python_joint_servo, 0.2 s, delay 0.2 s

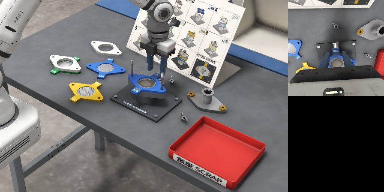R joints 34 32 99 0 50 -31, 513 -310 102, 0 0 -100, -6 -100 0, 40. Torso joints 507. Base. Camera -645 -1010 978, 68 44 -59, 56 -83 2
arm.servo_j([0.601, 0.557, 1.720, 0.001, 0.868, -0.538])
arm.gripper.move(0.040)
torso.move(0.507)
base.move(0.000, 0.000, 0.000)

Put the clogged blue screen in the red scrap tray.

arm.servo_j([0.600, 0.582, 1.734, 0.000, 0.827, -0.538])
